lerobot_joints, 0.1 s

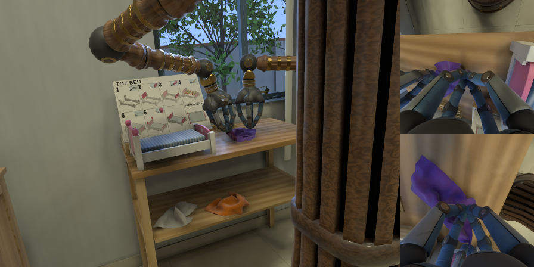R joints 45 61 -92 104 61 -95 -85, 637 -152 830, 0 0 -100, -80 60 0, 6, tips 0 -14 178, 8 -1 180, -1 11 181, -9 -2 180. L joints 33 78 -106 104 80 -60 25, 617 -15 841, -1 -30 -95, -69 69 -22, 0, tips 0 9 179, 12 2 179, 0 -10 181, -11 -2 180. Torso joints 343. Base. Camera -446 514 1144, 90 -34 -26, -37 -92 -8
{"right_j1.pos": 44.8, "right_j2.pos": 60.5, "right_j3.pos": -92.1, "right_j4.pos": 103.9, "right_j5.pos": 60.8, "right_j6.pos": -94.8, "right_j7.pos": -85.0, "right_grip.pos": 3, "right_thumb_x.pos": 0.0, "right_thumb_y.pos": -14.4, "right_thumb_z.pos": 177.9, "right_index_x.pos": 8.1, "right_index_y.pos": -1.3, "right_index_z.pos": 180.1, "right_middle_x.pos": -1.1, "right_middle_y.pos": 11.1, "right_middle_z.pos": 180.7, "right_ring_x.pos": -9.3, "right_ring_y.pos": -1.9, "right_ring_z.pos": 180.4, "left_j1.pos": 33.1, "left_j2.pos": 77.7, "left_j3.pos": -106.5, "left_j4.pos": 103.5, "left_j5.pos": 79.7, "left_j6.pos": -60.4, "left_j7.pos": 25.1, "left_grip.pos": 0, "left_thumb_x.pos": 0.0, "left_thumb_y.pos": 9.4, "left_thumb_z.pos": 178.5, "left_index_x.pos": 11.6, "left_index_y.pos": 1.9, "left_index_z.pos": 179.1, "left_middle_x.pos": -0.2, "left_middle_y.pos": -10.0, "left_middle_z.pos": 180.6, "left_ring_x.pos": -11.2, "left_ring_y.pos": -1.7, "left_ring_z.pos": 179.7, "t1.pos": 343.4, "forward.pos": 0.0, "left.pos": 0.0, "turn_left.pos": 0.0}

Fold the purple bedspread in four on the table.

{"right_j1.pos": 44.8, "right_j2.pos": 60.5, "right_j3.pos": -92.1, "right_j4.pos": 103.9, "right_j5.pos": 60.9, "right_j6.pos": -94.9, "right_j7.pos": -85.0, "right_grip.pos": 0, "right_thumb_x.pos": 0.0, "right_thumb_y.pos": -14.1, "right_thumb_z.pos": 178.7, "right_index_x.pos": 7.5, "right_index_y.pos": -2.7, "right_index_z.pos": 178.6, "right_middle_x.pos": -1.1, "right_middle_y.pos": 8.1, "right_middle_z.pos": 179.3, "right_ring_x.pos": -7.5, "right_ring_y.pos": -2.2, "right_ring_z.pos": 179.0, "left_j1.pos": 33.1, "left_j2.pos": 77.7, "left_j3.pos": -106.5, "left_j4.pos": 103.5, "left_j5.pos": 79.7, "left_j6.pos": -60.4, "left_j7.pos": 25.1, "left_grip.pos": 0, "left_thumb_x.pos": 0.0, "left_thumb_y.pos": -11.0, "left_thumb_z.pos": 165.3, "left_index_x.pos": -18.6, "left_index_y.pos": -0.2, "left_index_z.pos": 157.9, "left_middle_x.pos": 0.1, "left_middle_y.pos": 22.9, "left_middle_z.pos": 156.4, "left_ring_x.pos": 20.2, "left_ring_y.pos": 0.3, "left_ring_z.pos": 157.3, "t1.pos": 343.4, "forward.pos": 0.1, "left.pos": 0.0, "turn_left.pos": 0.0}
